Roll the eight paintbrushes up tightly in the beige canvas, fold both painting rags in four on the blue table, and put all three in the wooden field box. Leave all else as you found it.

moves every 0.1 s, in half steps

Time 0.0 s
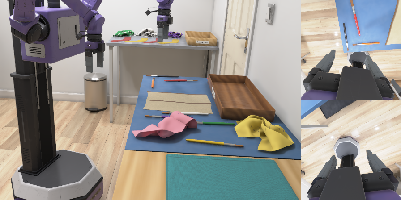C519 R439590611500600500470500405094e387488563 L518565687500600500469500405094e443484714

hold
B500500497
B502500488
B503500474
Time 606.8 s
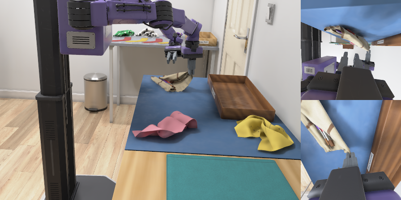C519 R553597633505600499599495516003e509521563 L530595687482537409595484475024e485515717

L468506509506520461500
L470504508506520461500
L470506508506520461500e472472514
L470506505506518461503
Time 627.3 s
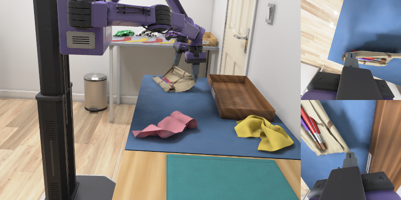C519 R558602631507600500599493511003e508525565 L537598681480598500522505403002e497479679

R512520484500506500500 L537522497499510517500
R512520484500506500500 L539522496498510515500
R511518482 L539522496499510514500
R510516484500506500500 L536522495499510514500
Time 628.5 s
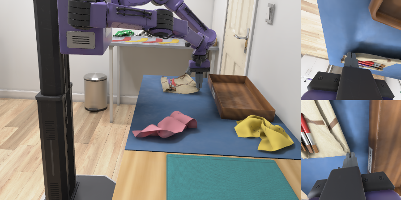C519 R562611622507600500600493500003e510528559 L555608676457590502504504400002e511509673

R500506482500504500500 L518512484498506507500
R500504484500504500500 L512508487498504504500
R499502490 L511506491
R501502492500502500500 L508504493498502501500
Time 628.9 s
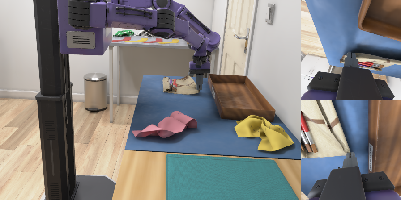C519 R562611619507600500600493498003e511528556 L557610674454589502501503400002e512516671

hold
hold
hold
hold
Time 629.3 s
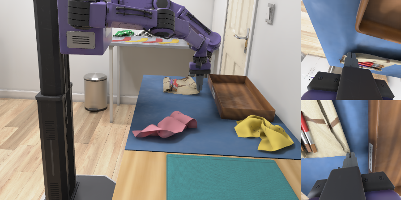C519 R562612619507600500600493497003e511528556 L558610673453588502500502400002e512517670

hold
R500502500 L500502500500500497500
R500504500 L502506499501502492500
R500508500 L503510500501502486500
R500512500500500503500 L504514499499502480500
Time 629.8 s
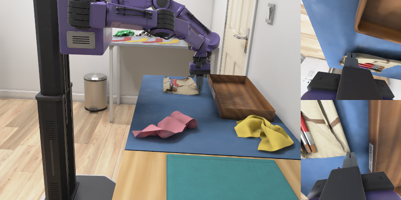C519 R562612619507600500600493497003e511528556 L558611673457590502500502400002e512515671

R502514499 L504516499499500477500
R502516499 L504516499497502476500
R502516499 L504518499497502476500
R500516500500500503500 L504518499497502476500
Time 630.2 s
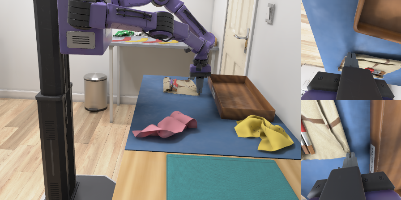C519 R562615619505600500600495498003e510530557 L559614673471596501499501400002e511508672

R502516499 L504518499497500476500
R502514499 L504516499499500477500
R502514499 L504514499499500480500
R500510500501500502500 L503510497500502484500
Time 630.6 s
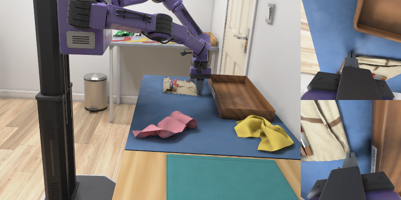C519 R562618618504600500600496498003e509533559 L560617673483599500499500400002e510504673

hold
L500504500
hold
hold
